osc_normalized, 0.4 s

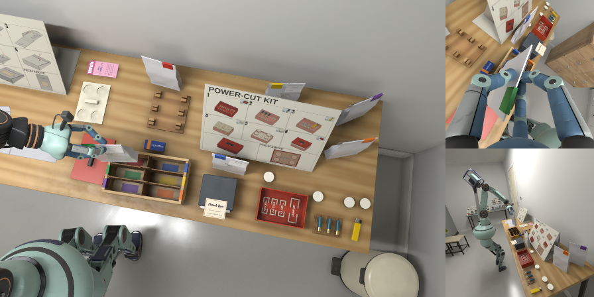R 317 -278 325, -8 -76 -65, -100 9 1, 7, tips 0 -15 147, 7 6 145, -8 7 145. Base. Camera 97 -597 1222, 21 -2 -98, -7 -100 0

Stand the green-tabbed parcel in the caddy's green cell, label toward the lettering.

[-0.209, -0.024, -0.164, 0.023, 0.014, -0.200, 1.00, 0.000, 0.000, 0.000, 0.000, 0.000, 0.000, 0.000, 0.000, 0.000, 0.000, 0.000, 0.000]
